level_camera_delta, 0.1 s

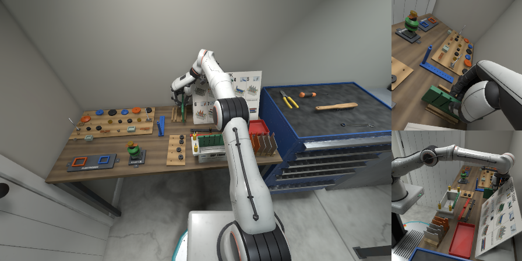R -83 594 745, 0 100 -1, -100 0 1, 5, tips 21 51 176, 35 76 178, 9 78 178, -14 58 86, -30 57 77. Base. Camera 710, 0 75 66, 100 0 0

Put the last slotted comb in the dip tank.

R500485500500500500495t503531487i495484493m499486493r500501496l500501497 B500500500
